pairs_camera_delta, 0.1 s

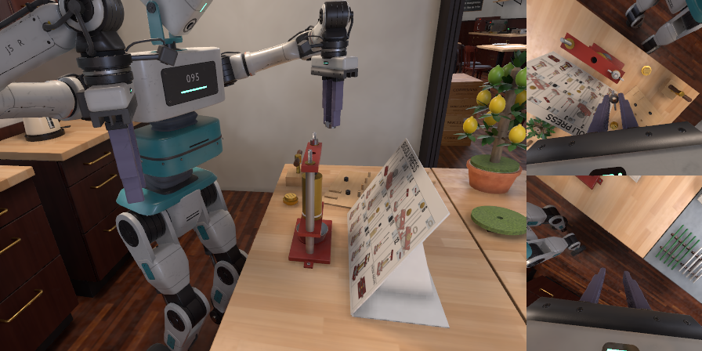R -205 20 531, 6 91 40, 27 37 -89, 42. L 187 -150 898, 6 91 40, -50 -33 80, 21. Base. Camera 571, -6 -91 -41

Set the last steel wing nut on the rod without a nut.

R: position x=+0 y=+0 z=+0 rotation rx=+0.1 ry=+0.0 rz=+0.0 | L: position x=-25 y=+3 z=-50 rotation rx=+0.1 ry=-0.1 rz=-0.3 grip=-21 | base forward=+0 left=+0 turn_left=+0.0
